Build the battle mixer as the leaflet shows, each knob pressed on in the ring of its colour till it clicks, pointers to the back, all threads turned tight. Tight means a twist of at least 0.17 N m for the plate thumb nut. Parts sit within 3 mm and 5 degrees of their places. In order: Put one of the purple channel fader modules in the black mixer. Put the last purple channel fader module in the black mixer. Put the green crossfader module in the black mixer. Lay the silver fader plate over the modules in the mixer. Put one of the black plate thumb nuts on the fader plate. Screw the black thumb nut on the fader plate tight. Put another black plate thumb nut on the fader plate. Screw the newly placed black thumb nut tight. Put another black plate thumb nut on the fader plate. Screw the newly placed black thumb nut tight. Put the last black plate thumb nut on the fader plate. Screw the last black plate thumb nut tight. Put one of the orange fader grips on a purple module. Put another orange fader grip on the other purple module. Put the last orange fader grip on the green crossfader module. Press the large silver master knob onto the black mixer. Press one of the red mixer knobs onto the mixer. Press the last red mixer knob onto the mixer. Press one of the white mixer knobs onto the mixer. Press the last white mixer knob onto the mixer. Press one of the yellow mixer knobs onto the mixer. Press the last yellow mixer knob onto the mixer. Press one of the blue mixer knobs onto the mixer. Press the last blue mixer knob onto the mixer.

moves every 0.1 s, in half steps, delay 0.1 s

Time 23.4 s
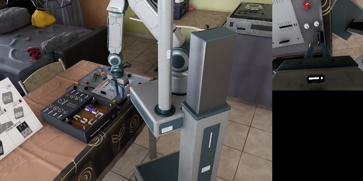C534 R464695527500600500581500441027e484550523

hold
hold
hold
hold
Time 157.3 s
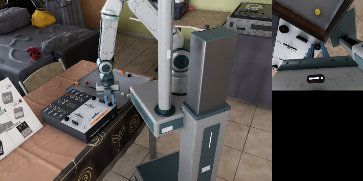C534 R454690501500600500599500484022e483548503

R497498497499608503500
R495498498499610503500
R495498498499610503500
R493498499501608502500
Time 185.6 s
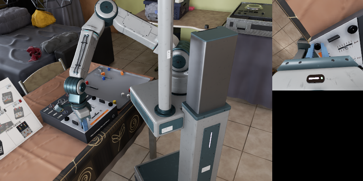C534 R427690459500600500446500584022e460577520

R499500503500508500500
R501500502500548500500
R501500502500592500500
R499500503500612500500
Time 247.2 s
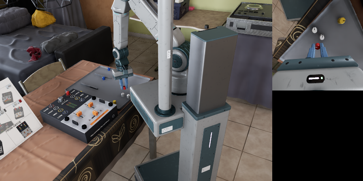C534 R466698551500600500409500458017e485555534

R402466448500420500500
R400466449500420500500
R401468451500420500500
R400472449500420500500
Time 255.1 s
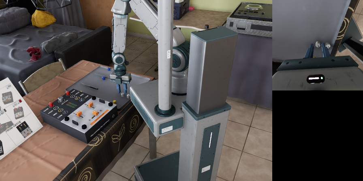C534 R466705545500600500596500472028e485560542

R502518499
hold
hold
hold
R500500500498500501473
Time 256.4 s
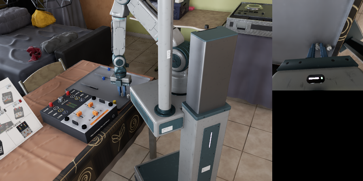C534 R466706545500600499596500471016e483561542

R461460487500540500500
R434456481500562500500
R417456476500578500500e487482453
R411460472500586500500
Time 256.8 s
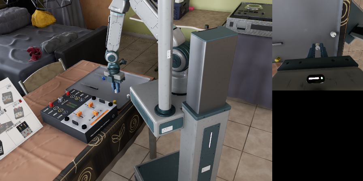C534 R453696542500600500575500433016e485555536

R408460471500588500500
R408464471500588500500
R411468472500588500500
R411474472498588501500
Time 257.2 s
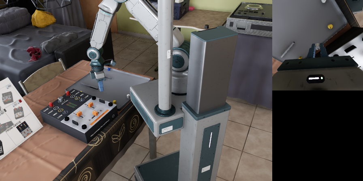C534 R435689536500600500525500403016e481555527

R409478473499588503500
R409480473501588502500
R408484471500588500500
R412486472500584500500
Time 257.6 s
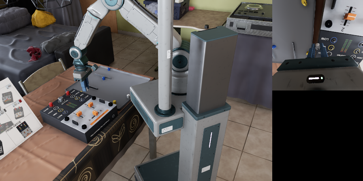C534 R415684530500600500459500409016e472558515

R421488476500576500500
R441494481499558503500
R465506490499534503500
R485510496500516500500
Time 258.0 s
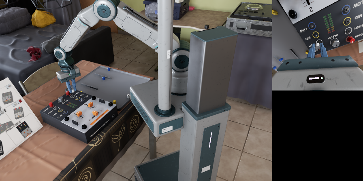C534 R399683526500600499419499442016e464567505

R496504500500506500500
hold
hold
hold
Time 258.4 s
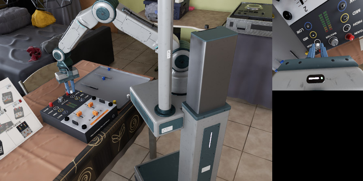C534 R399684525500600499417500444016e463568505

hold
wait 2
R502510499
R501518497500498500500
R499520498
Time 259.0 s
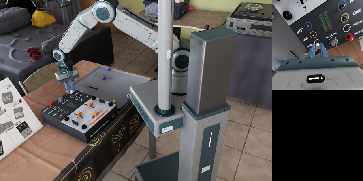C534 R399685525500600499417500444016e462569505

R500516500
R501516502
R500518500
hold
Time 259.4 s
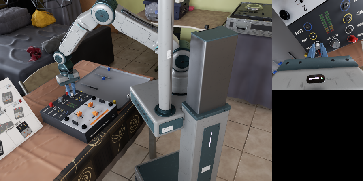C534 R399689525500600499418500443016e461571505

R500502500
hold
hold
R500508500
R500512500
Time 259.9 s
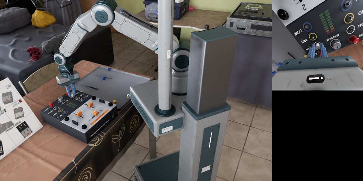C534 R399689525500600499418500443016e461571505

R500516500
R500520500
R500522500
R498518501
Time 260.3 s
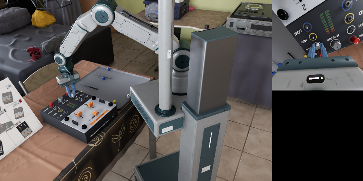C534 R399689525500600499418499443016e461571505

R498512501
R498506501
R498500501
R498496501
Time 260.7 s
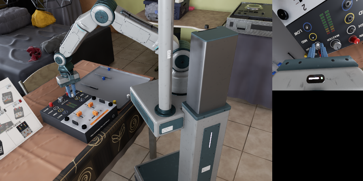C534 R399689525500600499418500443016e461571505

hold
hold
R498496501500500500513
hold
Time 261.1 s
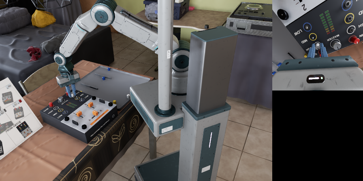C534 R399689525500600499418500443017e461571506

hold
hold
R502492499
R502480499
R512472501500498500500
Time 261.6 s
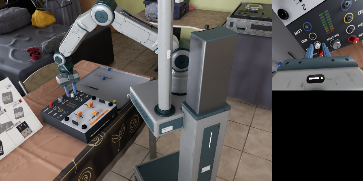C534 R399688525500600499418500443029e462570505

R529466506
R554476513500498500500
R582498520500496500500
R601516524500494500500
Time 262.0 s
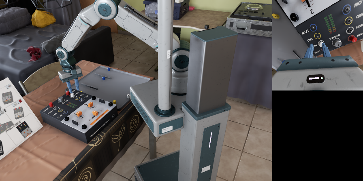C534 R405682526500600499419500442029e467563506

R610522525500494500500
R613522526500494500500
R613522526500494500500
R613522526499494498500
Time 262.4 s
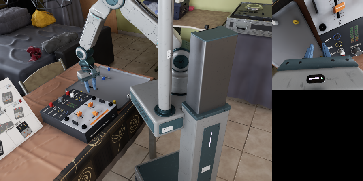C534 R431687532499600499422499438029e477554514

R615522525501494497500
R615522525502494499500
R613522526500496500500
R606524525499496498500
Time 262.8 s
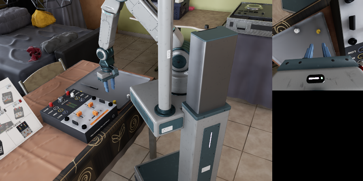C534 R453691537500600500424500435029e482551520

R591528522499496498500
R563530513500496500500
R532528507
R510522502
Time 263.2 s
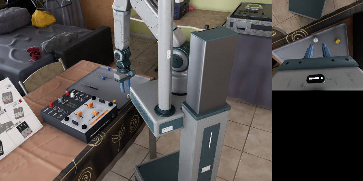C534 R473698541499600499426499432029e487553534

hold
hold
hold
hold
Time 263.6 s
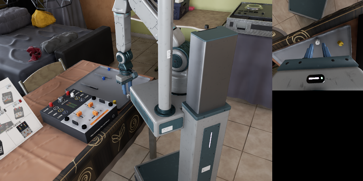C534 R474700542499600500427499432029e486554534

hold
R502514499500500500497
R502528499
R500534500499500498500
R500530500
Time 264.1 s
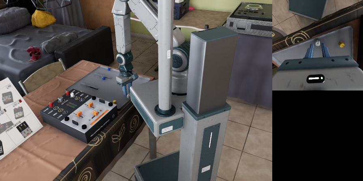C534 R474703541500600500427499432026e484557536

R500518500
R500506500
hold
hold
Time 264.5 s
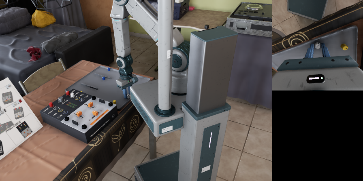C534 R474707541500600499426500432026e481560538

R500500500500500500474
hold
hold
hold
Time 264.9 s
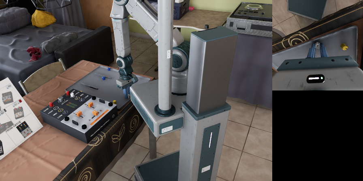C534 R474707541500600499426500432016e481560538

R500492500
R500478500500498500500
R489464494500486500500
R469452485500462500500
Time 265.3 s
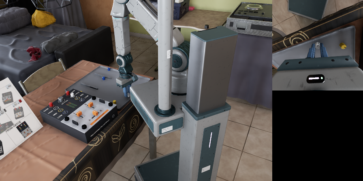C534 R474704541500600499428500431017e482558537

R447452476500438500500
R433460469500420500500
R425466466502412499500
R424468464500410500500
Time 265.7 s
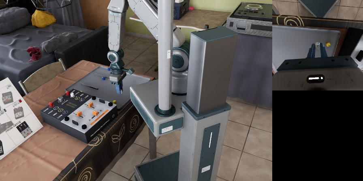C534 R461695536500600500470500404017e485551527

R424468464500408500500
R423468467500408500500
R423472465500410500500e497502497
R424476464500410500500e490510502
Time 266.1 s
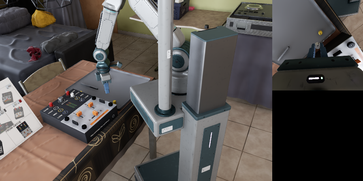C534 R444687528500600500539500408017e485550524

R424480464500408500500e485516511
R423486467500408500500e479522516
R423492467500410500500
R424496464499410503500
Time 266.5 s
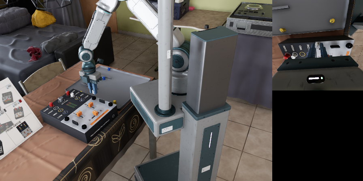C534 R428684520501600501589500455017e481554526

R424496464499408503500
R424496464500408500500
R423498465500408500500
R423498465500408500500
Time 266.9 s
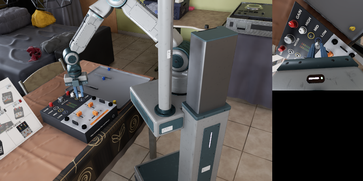C534 R411683513500600500597500523017e474562530

R424496464500410500500
R424496464501410502500
R427498465501410502500
R430500466500414500500
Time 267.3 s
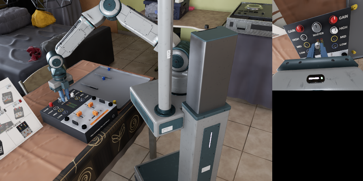C534 R394682505499600500560500580017e466575532

R444504473500432500500
R466510483498458501500
R483508492499478503500
R495504498
